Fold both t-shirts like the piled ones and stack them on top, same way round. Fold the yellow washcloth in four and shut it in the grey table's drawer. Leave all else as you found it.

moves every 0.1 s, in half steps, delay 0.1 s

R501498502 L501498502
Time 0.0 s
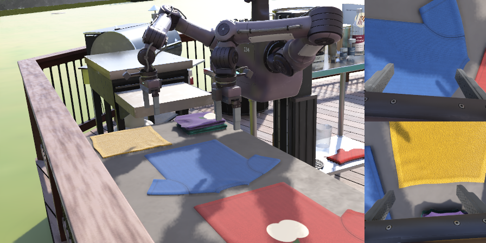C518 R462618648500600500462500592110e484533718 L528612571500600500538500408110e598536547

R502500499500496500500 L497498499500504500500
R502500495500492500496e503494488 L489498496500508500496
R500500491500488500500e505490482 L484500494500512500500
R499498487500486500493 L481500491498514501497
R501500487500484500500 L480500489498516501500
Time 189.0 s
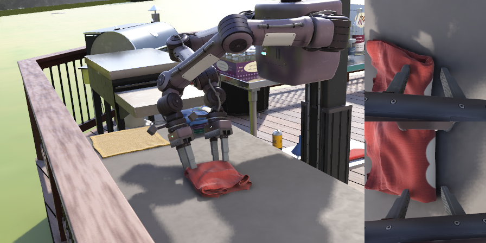C518 R521644567502590455458541581055e495560664 L496644556524590464467542584055e537539558

R505506496 L503506497
R505504496500500500486 L505504496500500500486
R504506494 L506504493
R505506491499500498479 L506506493500500500480
R507508490 L505506491
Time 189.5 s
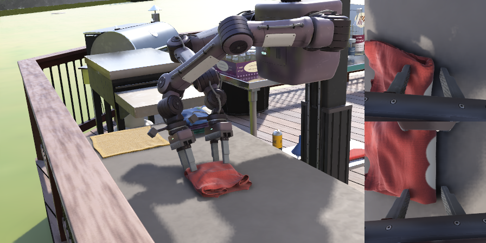C518 R521645566501590456457540581055e495560663 L496645556524590464467542584038e536540558

R508510488497500499472 L505502491500500500490
R509510485 L505502491500500500490
R509506485496500500490 L506502493500500500494
R504504494498500501490e503514501 L507502495
R504504494499500498490 L507502495500500500490
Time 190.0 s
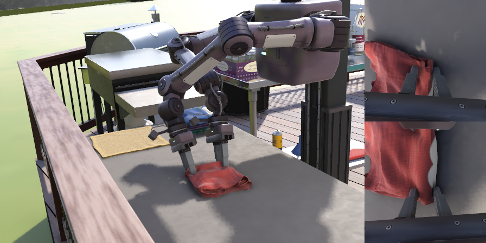C518 R522646564502590456457541581028e496562662 L497646554524590464467542584025e537540556

R506506493499500498490 L506504493
R504508494498500501490 L505504491500500500492
R505510491498500501490
R503506492500500500490 L505504496
R503506492499500498491 L505504496500500500495
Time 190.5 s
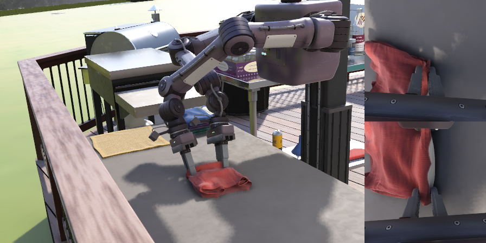C518 R523646563502590456457541581021e496563660 L497646553524590464467543584011e537540556

R502506495497500499490 L505504496500500500495
R502506495498500501490 L504504498503500501495
R504506494498500501490 L504504498503500501495
R504502498500500500494 L505504496500500500495
R503502501500500500494 L504504498
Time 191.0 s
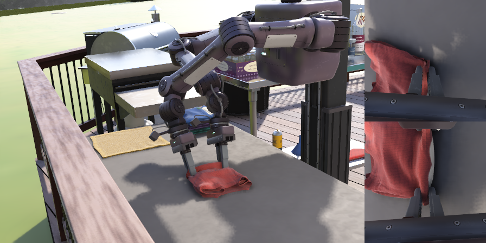C518 R523647562502589455457541580012e496563661 L497646553524590464467542584010e537540555

R503504501500500500494
hold
hold
hold
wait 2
R500494504503498501500 L504494498503500501500
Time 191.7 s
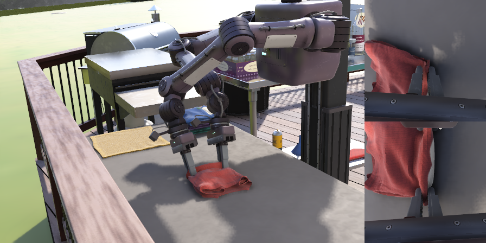C518 R523647562502589454458542580009e496564661 L497646553524590464467543584009e537540556

R500484504505496502500 L504484498
R500478504505494502500 L504478498503498501500
R502474504503492503500 L503472503503496503500
R502470505502492504500 L503468503503496503500
R501468506502492505500 L503466501503496501500
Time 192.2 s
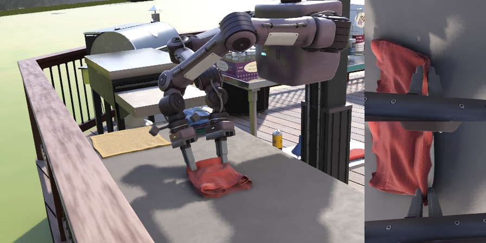C518 R523641563502590457452539579008e495560660 L497640553523591467464540584009e538535551

R500468504504492505500e496468491 L501464502504496500500
R500466504504492505500e497472493 L501462502505496502500
R500464504506490504500e497472493 L503462501506494504500
R499464507507490506500 L503460501509490505500
R499462507510490507500 L503456501511490506500
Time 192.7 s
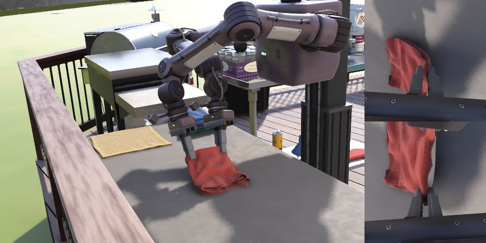C518 R522632565501592461443533576008e494551658 L497630553522594474458534584009e541528546

R499460507511490506500 L503454501511490506500
R499458507510490507500 L503452501511488506500e519468474
R497456508510490507500 L502452499512488508500e521462478
R496456511512490508500 L502454499512488508500e525462478
R496456511512488508500 L501454502512488508500
